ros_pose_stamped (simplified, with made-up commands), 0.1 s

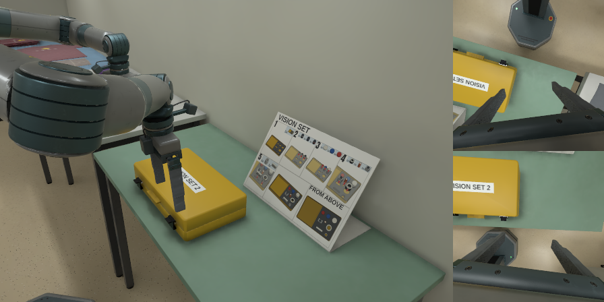R 422 -424 242, 6 -2 -100, -13 -99 1, 126. L 516 92 238, 0 0 -100, -39 92 0, 126. Base. Camera 107 -1097 743, 52 71 -47, 81 -58 1
right_pose: {position: {x: 0.4220, y: -0.4241, z: 0.2421}, orientation: {x: 0.998, y: -0.063, z: 0.030, w: 0.006}}
right_gripper: {position: 0.1260}
left_pose: {position: {x: 0.5163, y: 0.0915, z: 0.2383}, orientation: {x: 0.198, y: -0.980, z: 0.001, w: 0.003}}
left_gripper: {position: 0.1257}
base: {forward: 0.0000, left: 0.0000, turn_left: 0.000}

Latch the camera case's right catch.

finished: true
